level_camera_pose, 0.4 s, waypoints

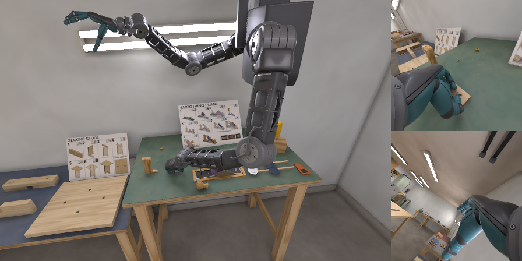R -437 -19 773, -78 57 -27, -54 -82 -19, 96, tips 15 -12 123, 21 106 124, 4 106 125, -13 107 122. L -143 670 779, 13 93 35, 94 0 -34, 8, tips 17 -31 106, 18 -64 108, 6 -43 74, -10 -40 66. Base. Camera 680, -3 47 88, 100 5 0
R391495443422557473446418481096t500500500i500500500m500500500r500500500 L464667445513593535594500466008t500500500i500500500m500500500r500500500 B500500500

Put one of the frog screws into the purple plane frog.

L464665445513593535594500465008
